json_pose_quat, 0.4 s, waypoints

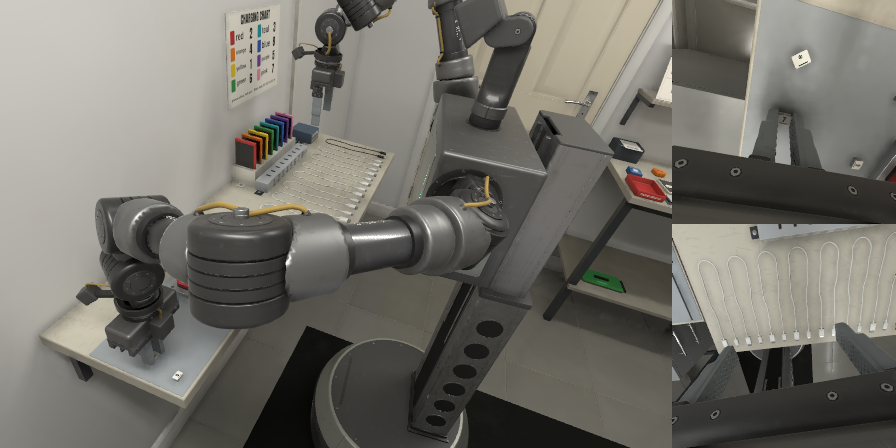R 421 -178 277, 0 0 -100, 0 -100 0, 110. L 539 445 16, 0 0 -100, -10 -99 0, 14. Base. Camera 208 790 645, 10 -80 -59, -97 -22 14
{"right": {"position": [0.421, -0.178, 0.277], "rotation": [0.000, -1.000, 0.000, 0.000], "gripper": 0.110}, "left": {"position": [0.539, 0.445, 0.016], "rotation": [0.001, 0.999, -0.050, 0.001], "gripper": 0.014}, "base": [0.000, 0.000, 0.000]}

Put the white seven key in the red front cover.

{"right": {"position": [0.422, -0.179, 0.277]}, "left": {"position": [0.532, 0.421, 0.033], "gripper": 0.011}}
